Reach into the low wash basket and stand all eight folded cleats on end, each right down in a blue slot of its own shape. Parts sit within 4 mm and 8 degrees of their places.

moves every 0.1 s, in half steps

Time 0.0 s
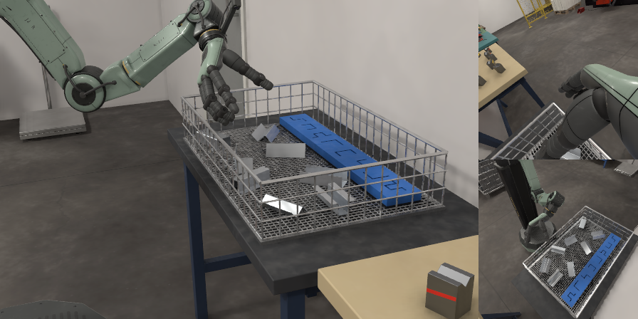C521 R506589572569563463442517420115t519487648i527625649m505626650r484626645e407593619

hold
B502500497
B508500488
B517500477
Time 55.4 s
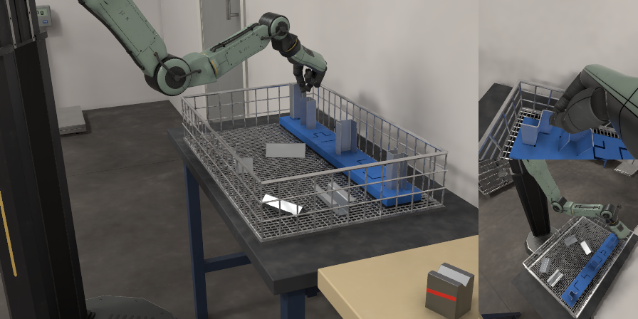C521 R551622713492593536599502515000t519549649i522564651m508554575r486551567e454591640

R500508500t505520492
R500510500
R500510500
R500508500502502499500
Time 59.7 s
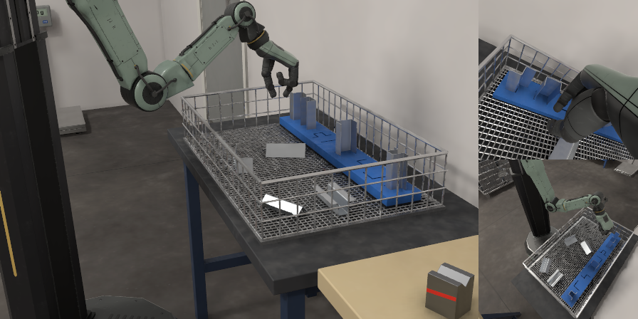C521 R527619687495600503599504511007t520537648i521575650m508553590r487548579e437600633

R427524427467504498500
R428528428468506497500
R428532428468508497500
R430538427470508496500
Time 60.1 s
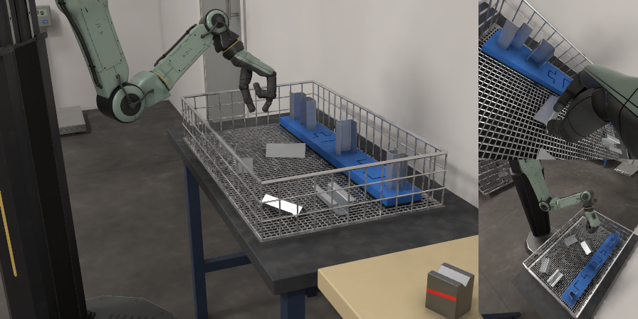C521 R511625670498598480600503505007t520537648i521575650m508553590r487548579e423604626

R432542431472508495500
R442542439476508495500
R453544451480506498500
R470542469487504498500
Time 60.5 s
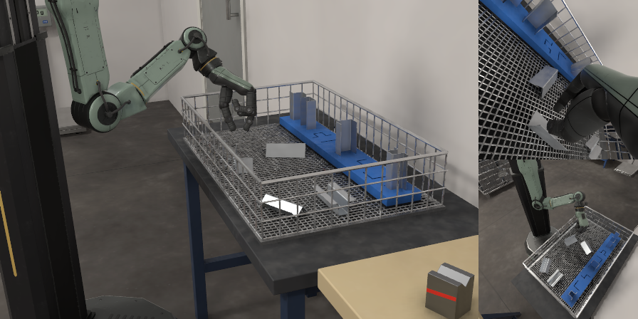C521 R498634656499593464600500499007t520537648i521575650m508553590r487548579e411606615

R488534486493502500500
R495520496
hold
hold
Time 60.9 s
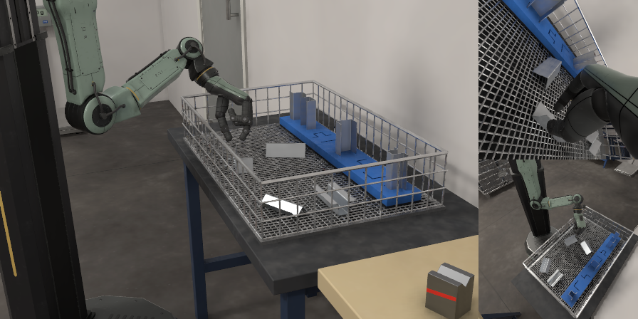C521 R496639654499592461600500498007t520537648i521575650m508553590r487548579e409606613

hold
R501514497
R501530495
R499536491
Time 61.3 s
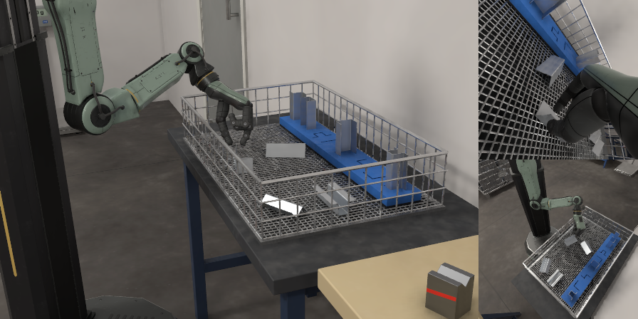C521 R496642654499592461600500498007t520537648i521575650m508553590r487548579e408606612

R499536491502500499500
R499528494
R500518496
hold
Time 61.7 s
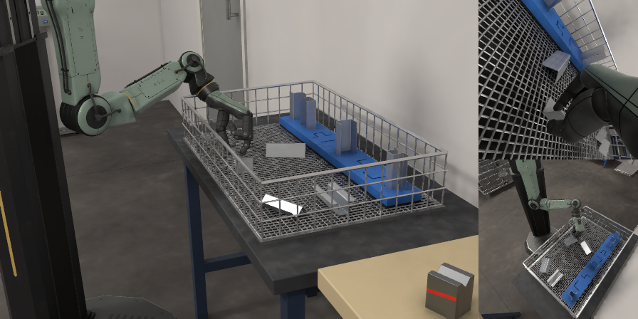C521 R496649652499592461600500498007t520537648i521575650m508553590r487548579e406606611

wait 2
Rt500501500i500499500
Rt499504500i500496500
Ri500496500
Rt500504500i501495500
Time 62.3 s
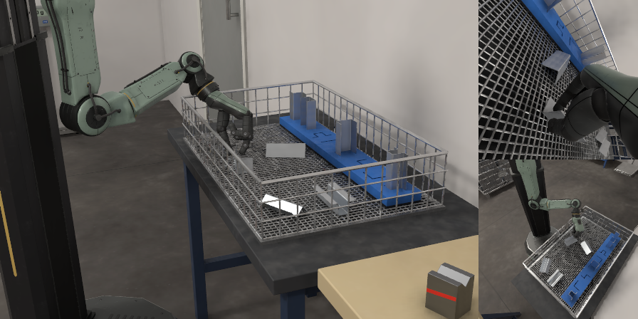C521 R496649652500592461600500498003t519540648i521572650m508553590r487548579e406606610

Rt500504500i500495500
Rt500504500i500495500
Rt500504500i500495500
Rt500504500i501495500
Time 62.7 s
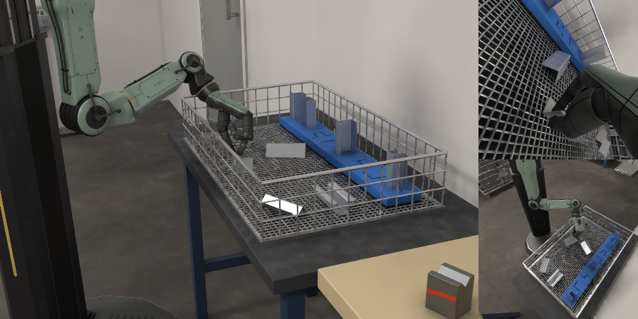C521 R496649652500592461600500498000t519545649i522567650m508553590r487548579e406606610

Rt500504500i500495500
Rt500500499i500498500
Rt501503499i501495498m500500498r500500499
Rm500499496r500500497
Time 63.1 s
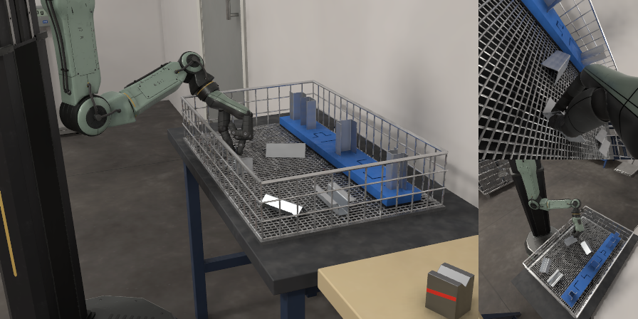C521 R496648652500592461600500498000t519545648i522564651m508553589r487548579e406606610

Rt501505499r500500496
R500496500t500505499m500500496
R502488499500502500500m500500497r500501497
R505478497503508498500m500501497
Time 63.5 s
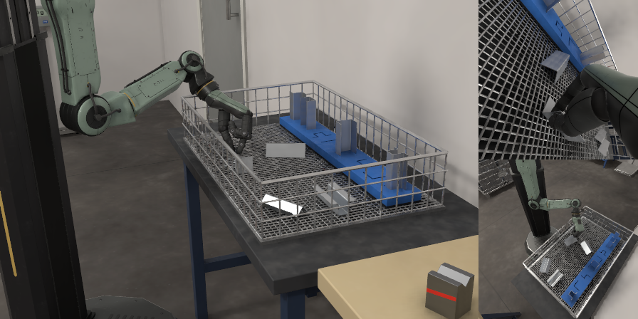C521 R496647652499592461600500498000t520546649i522565650m508552584r487548575e406606611

R510472494507514496500
R514472492511522496500
R515472489515526494500
R514474488516528491500
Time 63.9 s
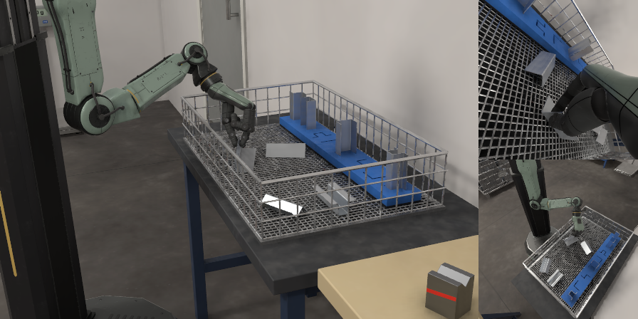C521 R498642651498595468599497485000t519546649i522564650m508553583r487549574e408606612

R512476489515528489500
R511476487515528489500
R511478487515528489500
R509478488515528486500
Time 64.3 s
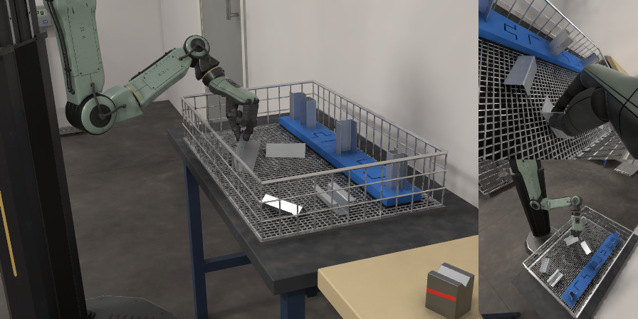C521 R501636648501598482591492460000t519546649i522564650m508553583r487549574e409606613

R509478488514528485500
R506478487513528486500
R506474487514528488500
R505472488512526489500
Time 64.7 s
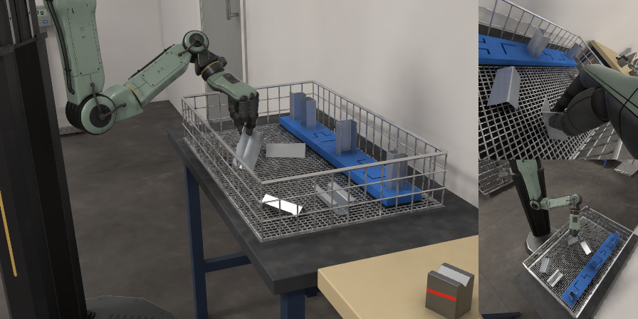C521 R503631646509599492579488440000t519546649i522564650m508553583r487549574e409606613

R503472489509522488500
R503474494507514492500
R501480497502506496500
hold
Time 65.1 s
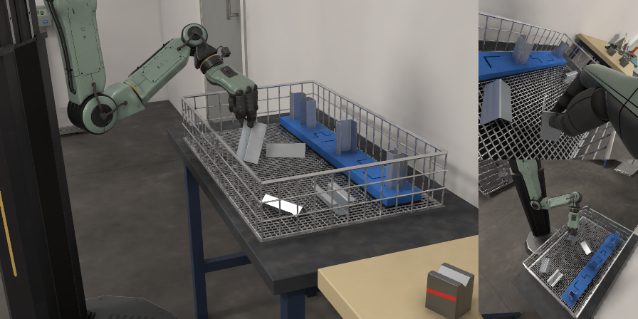C521 R504626644515599496571487431000t519546649i522564650m508553583r487549574e410606614

R500496500
hold
hold
R505490501502504499500t502506498i501494499
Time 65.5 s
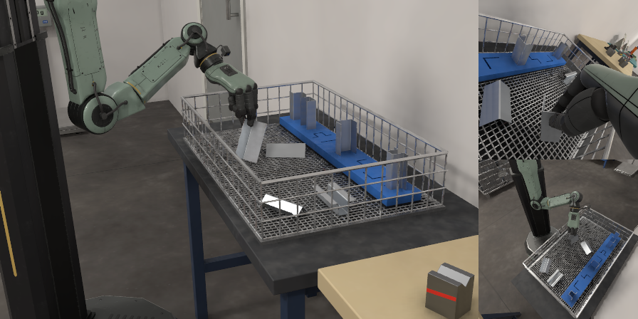C521 R504625644515599496571487431000t519546649i522564650m508553583r487549574e410606614

R515480505501506497500t502511497i501490497m500500499r500501498
R529476511502512496500t502515495i502485495m500500497r500501497
R545474518506518494500m500500496r500501497
R560472523507522492500r500501497
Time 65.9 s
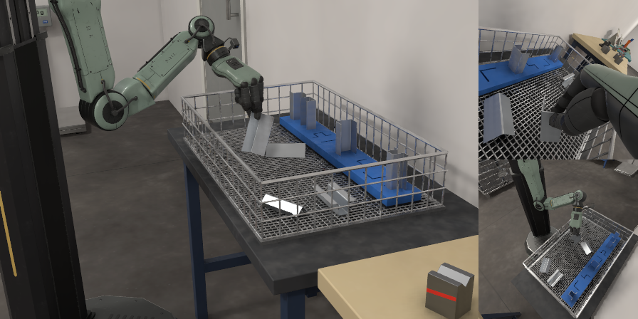C521 R511620647518598497564486424000t519547649i522563651m508553580r487550571e417605620

R569472527507526489500m500500497r500501497
R574474529508528486500m500501497
R577478529508528486500
R580484530507528484500
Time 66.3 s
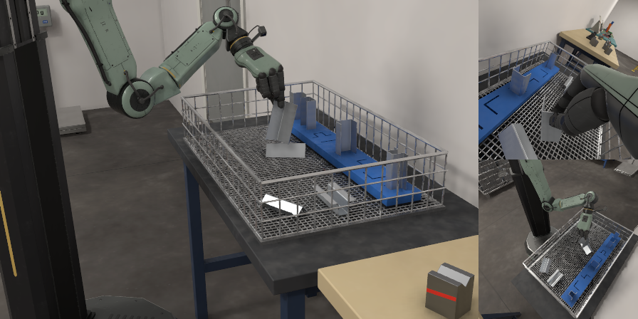C521 R528615653526596498545486412000t519547649i522563651m508554576r487551568e433601632

R581488532509530483500
R579494533509528483500
R579498533506528483500
R575504530506526483500
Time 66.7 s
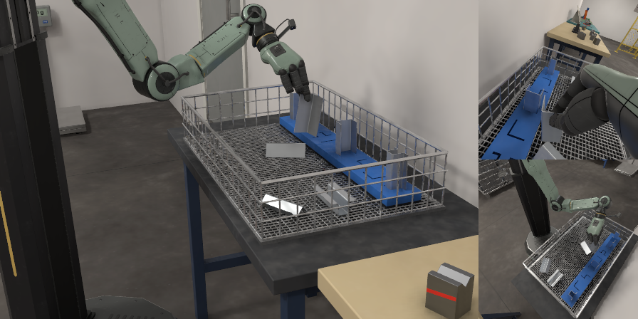C521 R546614660538593496522487403000t519547648i522563651m508554576r487551568e448593642

R567510528506522483500
R551522521504518486500
R539530515504512491500
R520532507503506494500
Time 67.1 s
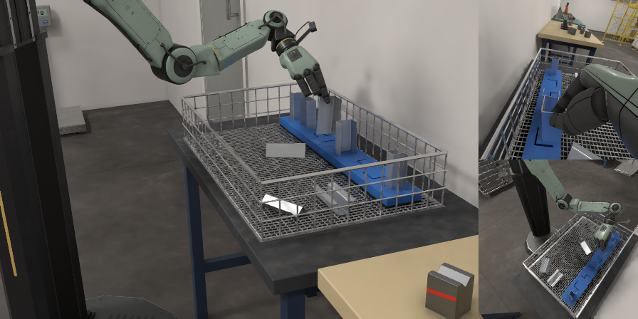C521 R559618664546589492506488401000t519548648i522563651m508554576r487551568e458585649

R504526502
R498516501
Rt503514495r500501499
hold
